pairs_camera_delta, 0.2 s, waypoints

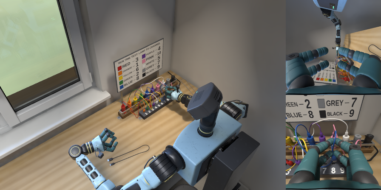R 172 -36 1707, -61 -37 70, 78 -44 45, 0, tips 19 -3 132, 19 8 132, -19 7 131, -19 -8 131. L -134 224 1255, 91 -30 28, 9 81 58, 20, tips 19 18 109, 19 -18 109, -19 -18 109, -19 18 109. Base. Camera 1294, -2 -71 -70

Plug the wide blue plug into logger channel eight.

R: position x=+2 y=+6 z=+4 rotation rx=-1.1 ry=-1.0 rz=+2.5 grip=+1 thumb thumb_x=+0 thumb_y=+13 thumb_z=-7 index index_x=+0 index_y=-20 index_z=-10 middle middle_x=+0 middle_y=-18 middle_z=-9 ring ring_x=+0 ring_y=+16 ring_z=-8 | L: grip=+1 thumb thumb_x=+0 thumb_y=+0 thumb_z=+0 index index_x=+0 index_y=+0 index_z=+0 middle middle_x=+0 middle_y=+0 middle_z=+0 ring ring_x=+0 ring_y=+0 ring_z=+0 | base forward=+0 left=+0 turn_left=+0.0
